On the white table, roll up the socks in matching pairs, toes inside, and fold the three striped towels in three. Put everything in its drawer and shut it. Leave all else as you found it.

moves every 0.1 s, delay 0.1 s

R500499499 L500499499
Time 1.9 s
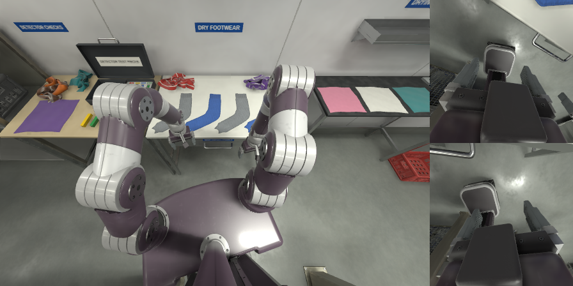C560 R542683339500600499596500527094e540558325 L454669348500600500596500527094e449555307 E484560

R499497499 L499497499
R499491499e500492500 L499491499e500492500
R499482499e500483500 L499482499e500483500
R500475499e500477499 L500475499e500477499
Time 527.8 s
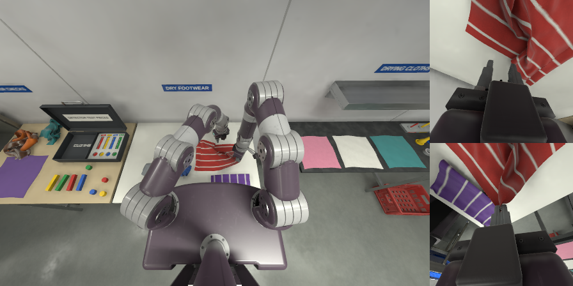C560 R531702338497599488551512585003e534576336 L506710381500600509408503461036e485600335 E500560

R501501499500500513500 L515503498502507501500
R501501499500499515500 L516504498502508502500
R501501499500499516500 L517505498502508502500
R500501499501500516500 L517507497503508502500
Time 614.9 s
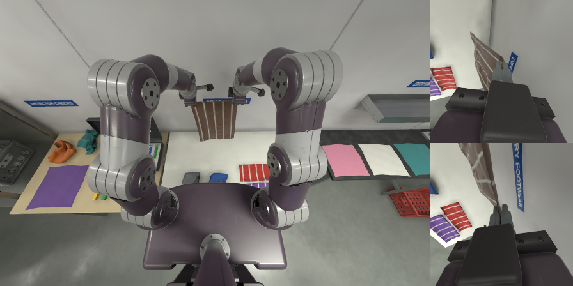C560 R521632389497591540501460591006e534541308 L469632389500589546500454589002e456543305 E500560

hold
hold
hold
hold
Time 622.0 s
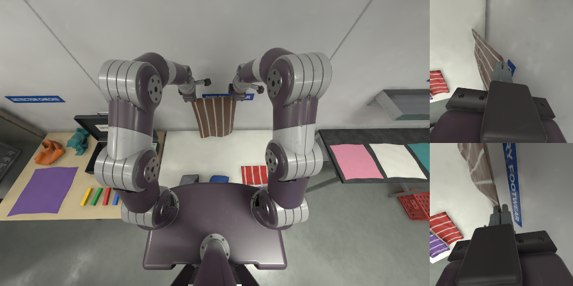C560 R521634396493590543502457590006e534545313 L468634396507590543499457590002e455547312 E500560

R500519480495500500500 L500519481495500501500
R500523477495500499500 L500522476495500500500
R501522476495500499500 L500522475495500500500
R500520476494500499500 L499520476494500501500
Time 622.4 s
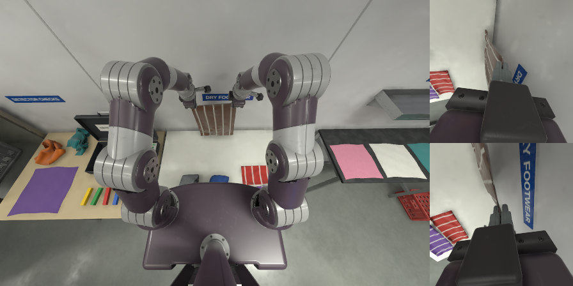C560 R521643388494593537502463593006e534545313 L468643388507593537499463593002e455548312 E500560

R500519476494500499500 L499519476494500501500
R500520476494500499500 L500519477494500501500
R500520477494500499500 L500520477493500501500
R500520477494500499500 L500520476493500501500
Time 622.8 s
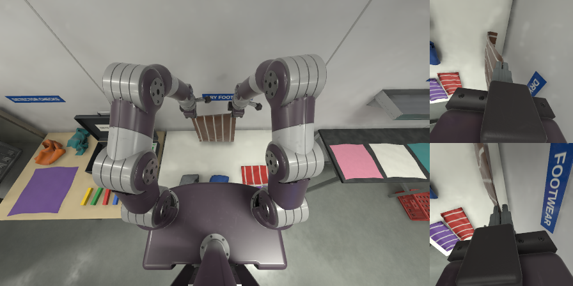C560 R521651379495596529501471596006e533547314 L468651379505596529500471596002e456549313 E500560

R501520476493500499500 L500520476494500501500
R501519476493500499500 L500519476494500501500
R500519476494500499500 L500518476494500501500
R500518476494500499500 L499519475494500501500
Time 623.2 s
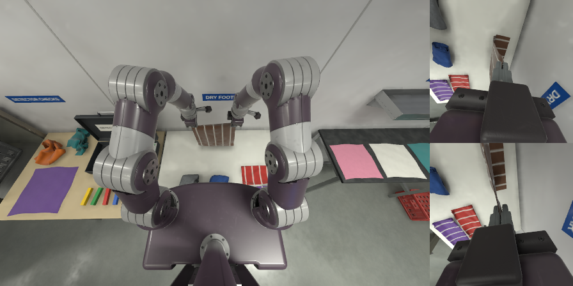C560 R521660369497598520501480598006e531549316 L468660370504598520500480598002e457551314 E500560

R500518476494500499500 L499519475494500501500
R500519475494500499500 L500518476493500501500
R500518476494500499500 L500517476493500501500
R500518476494500499500 L500518476494500501500
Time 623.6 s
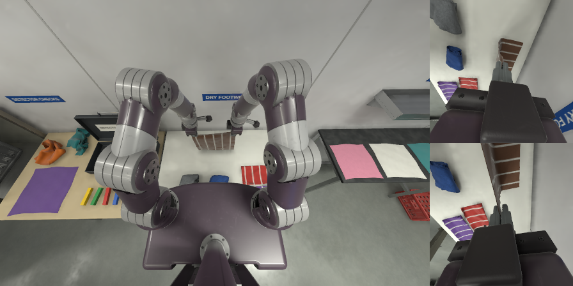C560 R521668360498599511501489599006e530551318 L468668360502599511501489599002e459554316 E500560

R500517476495500499500 L500518476495500501500
R501517476496500499500 L500517476496500501500
R500517476496500499500 L500516475496500502500
R500517476496500499500 L500516475496500502500
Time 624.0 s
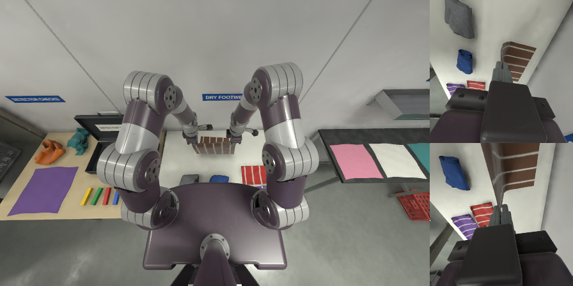C560 R521676350500600504501496600006e528555321 L468676350501600504501496600002e461557317 E500560

R500517476496500499500 L500517476496500501500
R500517475496500499500 L499517476496500501500
R500516476496500499500 L499516476496500501500
R501516475496500498500 L500516475496500501500
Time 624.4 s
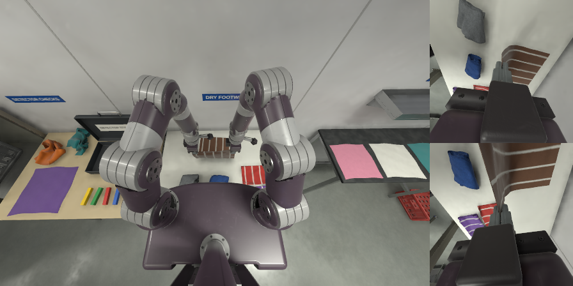C560 R521683340501600498501502600006e525559323 L467683340499600498501502600002e463561319 E500560

R501516475496500498500 L500515475496500501500
R500515476496500499500 L500515475496500501500
R500515476496500499500 L500515476496500501500
R500515476497500499500 L500515476496500501500
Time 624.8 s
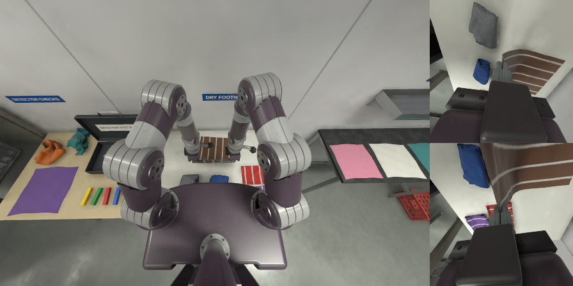C560 R521690330503600492501508600006e522565326 L468690330497600492500508600002e466566321 E500560

R500515475497500499500 L500515475496500501500
R501514477496500499500 L500514476496500501500
R501509485 L500508485498500501500
hold
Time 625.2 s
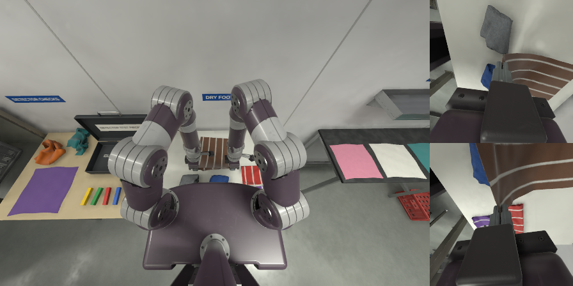C560 R521697321505599487501513599006e518570327 L468697321495599487501513599002e469571322 E500560

R501499498500500500500
hold
hold
hold
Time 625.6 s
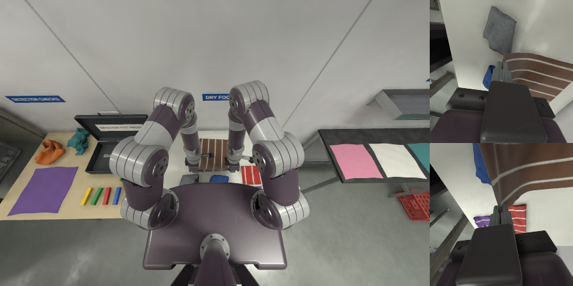C560 R521697320505599487501513599006e518570327 L468697321495599487500513599002e469571322 E500560

hold
hold
hold
hold
